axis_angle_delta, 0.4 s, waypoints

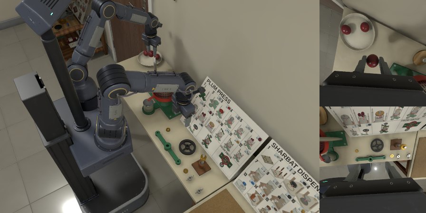R 359 -305 242, 0 0 -100, -1 -100 0, 74. L 536 262 148, 1 0 -100, 30 -95 0, 38. Base. Camera -111 -887 1236, 33 54 -78, 85 -53 -1

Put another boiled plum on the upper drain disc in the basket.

right position: 0.0 0.0 0.0; rotation: 0.98 -0.20 0.03 0.1
left position: -0.2 -9.0 4.8; rotation: -0.01 0.02 1.00 12.4; gripper: 3.4
base: 0.0 0.0 0.0
